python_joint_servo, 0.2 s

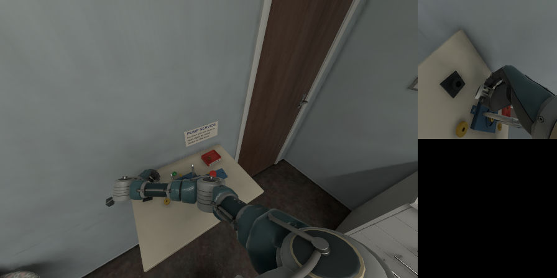R joints 50 3 -70 67 2 -91 53, 611 10 968, -3 -47 -88, 100 -7 0, 23, tips 15 26 124, 21 62 125, 4 66 126, -12 58 122, -27 60 109. Torso joints 891. Base. Camera 129 -43 1621, 66 -37 -65, -49 -87 0
arm.servo_j([0.872, 0.053, -1.227, 1.162, 0.033, -1.581, 0.924])
arm.gripper.move(0.023)
arm.move_thumb(0.015, 0.026, 0.124)
arm.move_index(0.021, 0.062, 0.125)
arm.move_middle(0.004, 0.066, 0.126)
arm.move_ring(-0.012, 0.058, 0.122)
arm.move_little(-0.027, 0.060, 0.109)
torso.move(0.891)
base.move(0.000, 0.000, 0.000)

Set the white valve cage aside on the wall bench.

arm.servo_j([0.873, 0.023, -1.323, 1.171, -0.015, -1.640, 0.859])
arm.gripper.move(0.008)
arm.move_thumb(0.016, 0.035, 0.122)
arm.move_index(0.021, 0.059, 0.125)
arm.move_middle(0.004, 0.063, 0.125)
